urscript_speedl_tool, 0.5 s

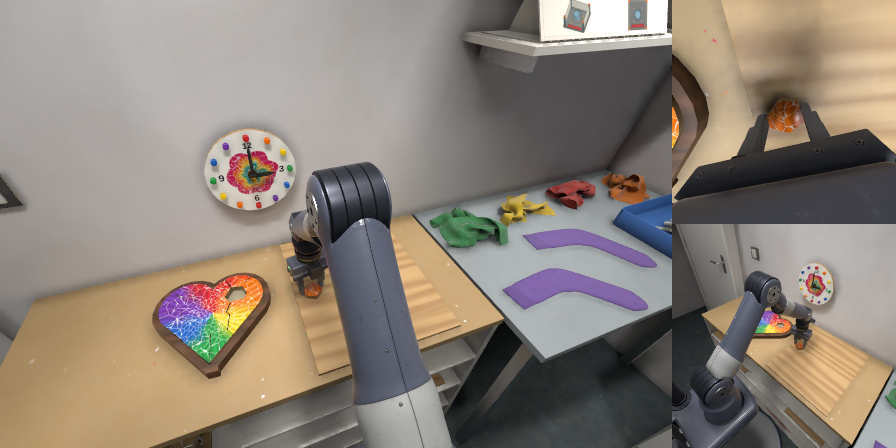R -70 676 557, 0 100 0, 87 0 50, 48. Base. Camera 709, 0 63 78, 100 0 0

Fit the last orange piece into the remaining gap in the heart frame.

speedl(in_tool([0.001, 0.000, -0.035, 0.00, -0.01, 0.00]), a=5)
rq_move(166)
set_base([0.000, 0.000, 0.000])
